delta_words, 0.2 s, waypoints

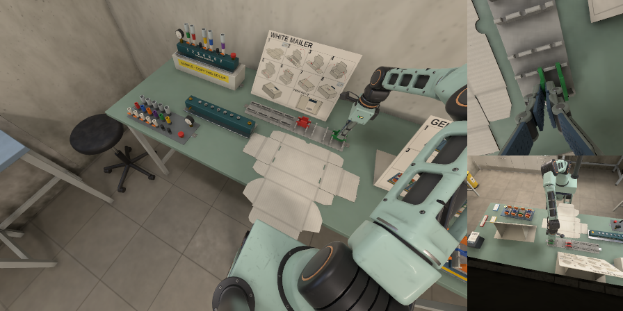R 481 649 497, 0 100 -1, 49 1 87, 5. Base. Camera 703, 0 86 51, 100 0 0

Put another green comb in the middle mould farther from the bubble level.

R up 21 near 1 close 5
